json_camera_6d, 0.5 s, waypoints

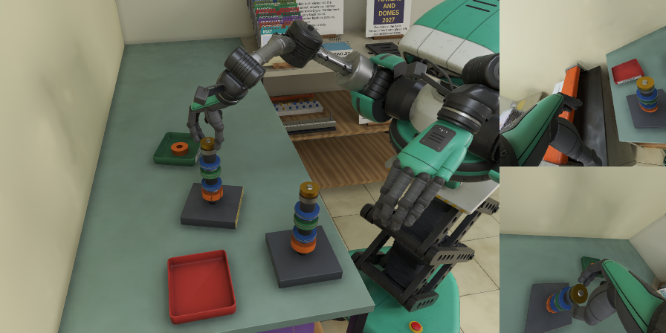R -97 -61 885, 1 81 58, -77 -37 52, 42, tips 15 18 124, 23 75 126, 7 75 125, -9 40 65, -22 39 60. L 250 53 617, 1 81 59, 80 -36 48, 96, tips 15 12 123, 21 -106 124, 4 -106 125, -13 -107 122, -28 -104 102. Base. Camera 691, -1 -80 -59
{"right": {"position": [-0.097, -0.061, 0.885], "rotation": [-0.642, 0.452, -0.619, -0.766, -0.371, 0.525], "gripper": 0.042, "thumb": [0.015, 0.018, 0.124], "index": [0.023, 0.075, 0.126], "middle": [0.007, 0.075, 0.125], "ring": [-0.009, 0.040, 0.065], "little": [-0.022, 0.039, 0.060]}, "left": {"position": [0.250, 0.053, 0.617], "rotation": [-0.597, -0.472, 0.649, 0.802, -0.359, 0.478], "gripper": 0.096, "thumb": [0.015, 0.012, 0.123], "index": [0.021, -0.106, 0.124], "middle": [0.004, -0.106, 0.125], "ring": [-0.013, -0.107, 0.122], "little": [-0.028, -0.104, 0.102]}, "base": [0.000, 0.000, 0.000]}

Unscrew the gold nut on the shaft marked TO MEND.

{"right": {"position": [-0.096, -0.061, 0.884], "rotation": [-0.801, 0.357, -0.480, -0.598, -0.469, 0.649], "gripper": 0.042, "thumb": [0.015, 0.018, 0.124], "index": [0.023, 0.075, 0.126], "middle": [0.007, 0.075, 0.125], "ring": [-0.009, 0.040, 0.065], "little": [-0.021, 0.039, 0.060]}, "left": {"position": [0.250, 0.053, 0.617], "rotation": [-0.597, -0.472, 0.648, 0.802, -0.359, 0.478], "gripper": 0.096, "thumb": [0.015, 0.012, 0.123], "index": [0.021, -0.106, 0.124], "middle": [0.004, -0.106, 0.125], "ring": [-0.013, -0.107, 0.122], "little": [-0.028, -0.104, 0.102]}, "base": [0.000, 0.000, 0.000]}
